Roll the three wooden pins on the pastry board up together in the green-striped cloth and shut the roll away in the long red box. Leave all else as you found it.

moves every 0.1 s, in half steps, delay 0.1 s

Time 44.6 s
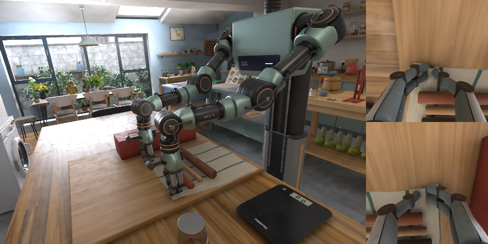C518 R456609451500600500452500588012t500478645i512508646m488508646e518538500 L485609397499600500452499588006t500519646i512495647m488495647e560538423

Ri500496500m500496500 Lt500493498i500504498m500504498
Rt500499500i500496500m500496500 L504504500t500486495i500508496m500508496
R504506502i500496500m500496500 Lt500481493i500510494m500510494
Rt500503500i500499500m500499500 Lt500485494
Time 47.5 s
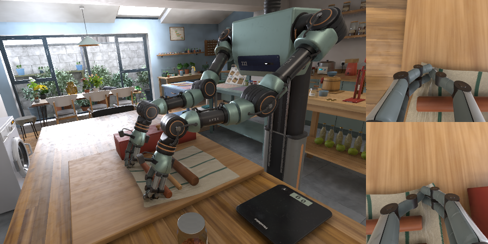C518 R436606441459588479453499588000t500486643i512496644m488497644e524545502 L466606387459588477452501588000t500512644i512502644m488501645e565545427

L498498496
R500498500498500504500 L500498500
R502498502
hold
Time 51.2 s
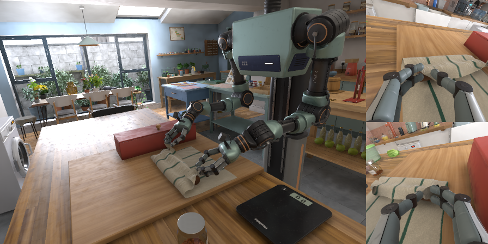C518 R480597464447545428427518566013t500484645i512514646m488514646e583568543 L510597411411545493483483597013t500516645i512485646m488486646e631568456

R504480500506490513500 L502480502486510502500
R495486494514484519500 L494484497477516497500
R489490489521478526500 L487488493467522496500
R486490485528472535500 L485490492455526495500
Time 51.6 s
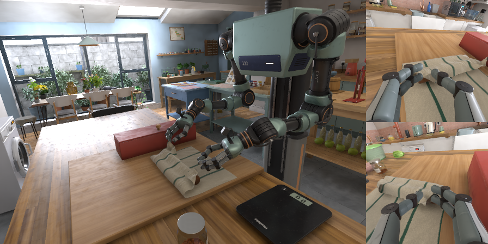C518 R482592465448541426420508560015t500484646i512516646m488516647e583568544 L511592412409542495491493599015t500517645i512484647m488484647e633568455

R488490483529468541500 L483492490449530496500
R488492481529464547500 L483492490445534496500
R486494481532462549500 L481492490443536498500
R486494481534460549500 L481494492441536497500
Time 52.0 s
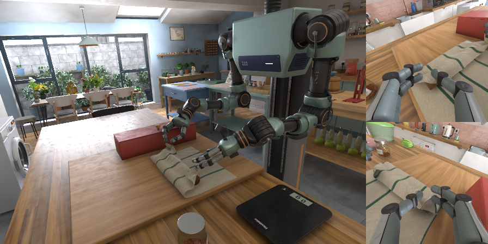C518 R479591461453542423412472538015t500484646i512516646m488516647e577569543 L507591409410544499513528595015t500517645i512484647m488484647e629569449

R486494483534462549500 L483494492441534495500
R488494483536464548500 L483494492441534495500
R488494481536462548500 L481494490441536495500
R486494479535460542500 L481496490445538492500
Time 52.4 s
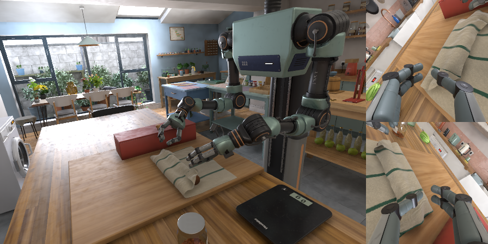C518 R476590457459546422423436503015t500484646i512516646m488516647e570570540 L503590407412548503537564568015t500517645i512484647m488484647e623570445

R484498480535460542500 L479498488447538492500
R484500480535462542500 L479502490447536494500
R488504483529468539500 L485502494451530495500
R495502489522476534500 L490502497460522499500
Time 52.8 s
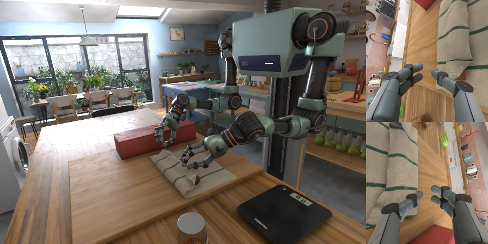C518 R472590452465554423451420465015t500484646i512516646m488515647e562569534 L498590405416554506554580526015t500517645i512484647m488484647e616570440

R499502494515484526500 L496502498470516501500
R500500498510490519500 L498500500480510500500
R500498498505494509500 L500498500490504499500
R500498500500498504500 L500498500496502500500
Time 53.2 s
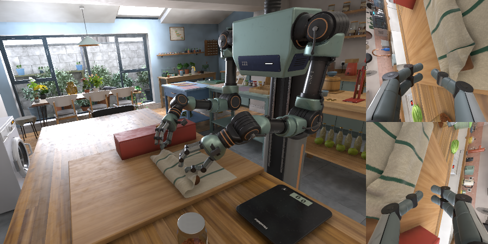C518 R471591451464556426474418450015t500484646i512516646m488516647e562569531 L496591404417556504556583499015t500517645i512484647m488484647e614570441

hold
hold
L502498502
R498500502500502500500 L498500504
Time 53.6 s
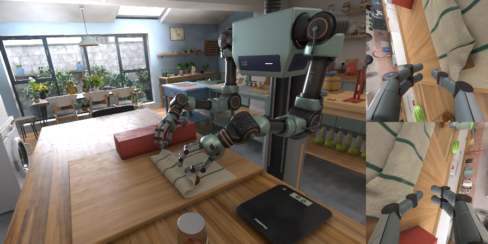C518 R471591450464556425476417449015t500484646i512516646m488515647e562569531 L496591404417556503556583497015t500517645i512484647m488484647e613570441

R493506505500508500500 L491506507
R483518506500512500500 L481516506500498500500
R470530501500514500500 L468528502500496500500
R472530499500512500500 L472532499
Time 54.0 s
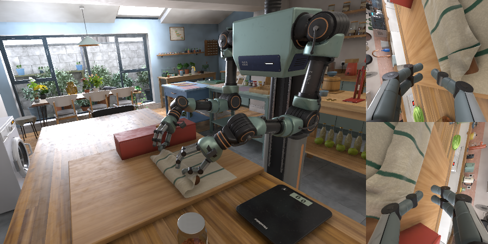C518 R468594451460556428473417451015t500484646i512516646m488515647e562569531 L493594405417556503556583498015t500517645i512484647m488484647e611569442

R490524501 L490524501
R519514512500500500500 L521514512
R549504527500496500500 L551504526500504500500
R571502536500494500500 L569500537500506500500
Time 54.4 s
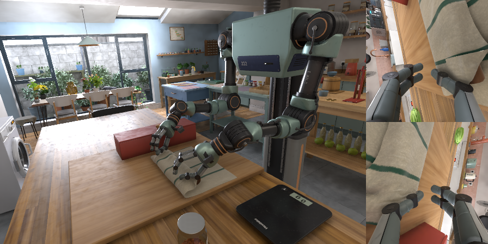C518 R467598452458556429471417452014t500485645i512516646m488516647e561569531 L493598406417556502556583498015t500516645i512484647m488484647e610569443

R577502540500494502500t500498500 L575500540500508502500
R573500538500494500500 L573502538500508500500
R564498533500494500500t500497500 L564500535500506500500
R545494523 L543496523t500503501
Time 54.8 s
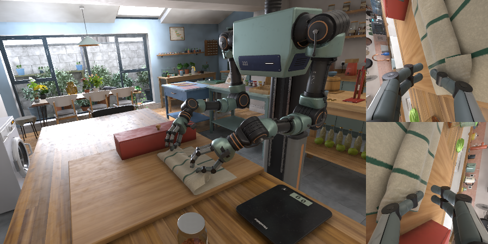C518 R482598461460557428473418450014t500485645i512516646m488515647e575569538 L508598414418556506556583495013t500515645i512484647m488484647e623569449

R519490508t500497501 L517490510
R487486491t500497501 L487486493t500504501
R457486477500502500500t500500501 L457486477500498500500t500502501
R446494472500504500500t500501500 L446494472500496500500t500499500
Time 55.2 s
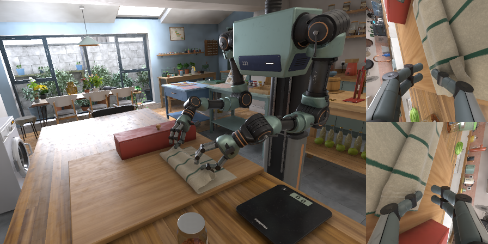C518 R484596461461556427474417450017t500482646i512516646m488515647e579569540 L509596415417556507556583495016t500518646i512484647m488484647e627569452

R453504475500504500500 L453506475500496500500
R479512488 L479512488
R506510503 L506510503
R536506520498498500500 L536506520500502500500
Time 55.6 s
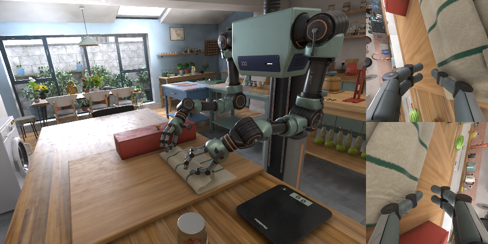C518 R476598457459557428472418451016t500483646i512516646m488515647e570569535 L501598410417556505556583496015t500517646i512484647m488484647e619570447

R560504533500496500500 L560502531500504500500
R575504540500494500500 L573500538500506500500
R579502541500492500500 L577500542500506500500t500501500
R569500537t500498500 L569500537500506500500
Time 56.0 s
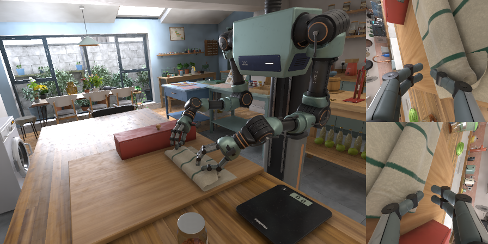C518 R486598462461556427474417450014t500485645i512516646m488515647e580568541 L511598416417556507556583495013t500515645i512484647m488484647e628569452

R556496530498496500500 L556498530500506500500t500503501
R534492516t500497501 L532492516t500504501
R504488500 L502490502
R472486485t500499500 L472488485500498500500
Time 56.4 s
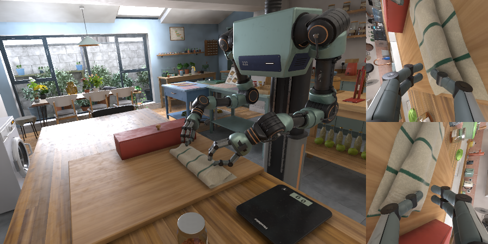C518 R498597469463556426476417450016t500483645i512516646m488515647e590566547 L523597423418556510556583493015t500517645i512484647m488484647e639566457

R449490474500502500500t500501500 L449488474500496500500t500500499
R447498474500504498500t500501500 L447498474500496500500t500499500
R462510480500504498500 L462510480502496500500
R489514493 L489514493
